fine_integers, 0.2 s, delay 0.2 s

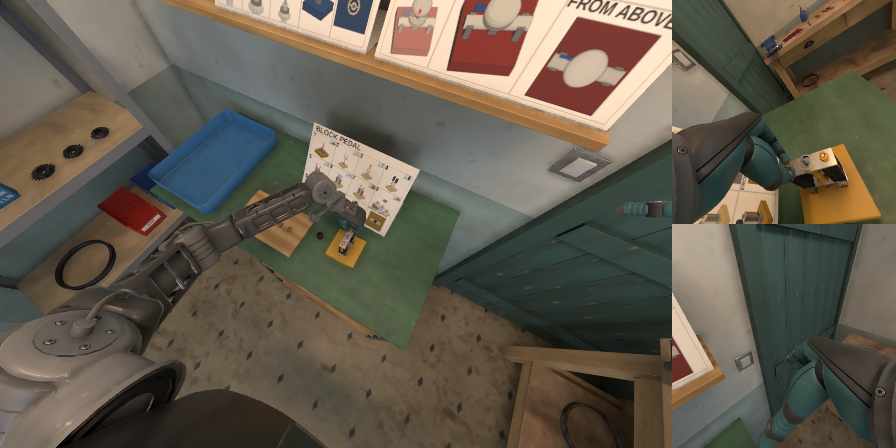R 539 -258 612, 49 29 -82, 50 -87 0, 96, tips 15 -12 123, 21 106 124, 4 106 125, -13 107 122. L 521 150 138, 0 0 -100, -28 96 0, 0, tips 17 -36 124, 16 -57 124, 6 -43 67, -10 -41 60. Base. Head 31 64. Camera 213 32 846, 38 22 -90, 51 -86 0
53914,-25780,61213,-27594,-7388,-8642,9600,1495,-1203,12307,2112,10566,12424,395,10634,12532,-1255,10670,12162,52100,15014,13812,-4445,31046,42,0,1741,-3568,12359,1607,-5737,12418,634,-4350,6740,-976,-4050,5987,0,0,0,5328,11153

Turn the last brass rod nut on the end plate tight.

53915,-25796,61226,-27589,-7392,-8639,9600,1492,-1200,12307,2113,10562,12425,393,10631,12533,-1256,10666,12164,52079,14801,13820,9613,29896,-3,0,1502,-4360,12155,1711,-4976,12213,635,-4351,6438,-980,-4217,5606,4,3,1,5330,11152
